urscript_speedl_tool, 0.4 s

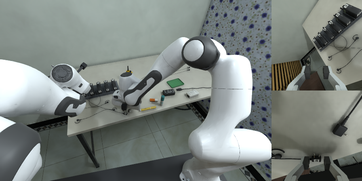R -66 734 583, -4 99 -14, 96 0 -27, 30. L -348 475 583, -29 68 68, 78 58 -24, 26. Camera 760, 0 68 73, 100 0 0

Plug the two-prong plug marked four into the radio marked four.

speedl(in_tool([0.000, 0.002, 0.020, 0.00, 0.00, 0.00]), a=5) # right
rq_move(158) # right
speedl(in_tool([0.000, 0.000, 0.000, 0.00, 0.00, 0.00]), a=5) # left
rq_move(172) # left
